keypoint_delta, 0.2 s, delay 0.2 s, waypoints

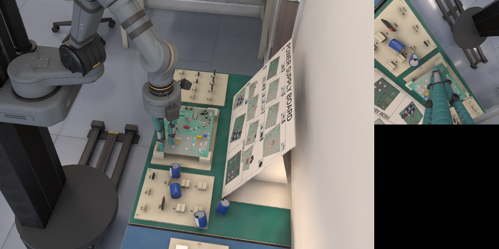R -63 899 774, 1 100 -3, -100 1 4, 17. Base. Camera 1775, 0 73 68, 100 0 0

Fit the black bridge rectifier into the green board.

R501498454494500505503499499 B500499500
